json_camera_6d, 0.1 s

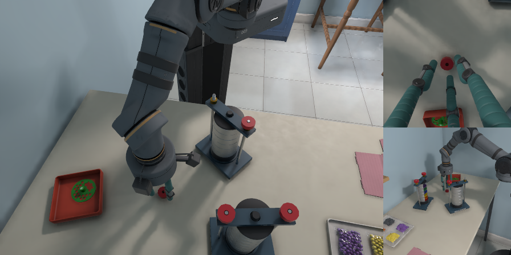R -79 166 645, 2 58 81, 71 56 -42, 44. Base. Camera 657, -2 -59 -81
{"arm": {"position": [-0.079, 0.166, 0.645], "rotation": [0.702, -0.588, 0.403, 0.712, 0.561, -0.422], "gripper": 0.044}, "base": [0.000, 0.000, 0.000]}

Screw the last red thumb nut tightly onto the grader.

{"arm": {"position": [-0.079, 0.174, 0.657], "rotation": [0.703, -0.587, 0.402, 0.711, 0.560, -0.424], "gripper": 0.044}, "base": [0.000, 0.000, 0.000]}
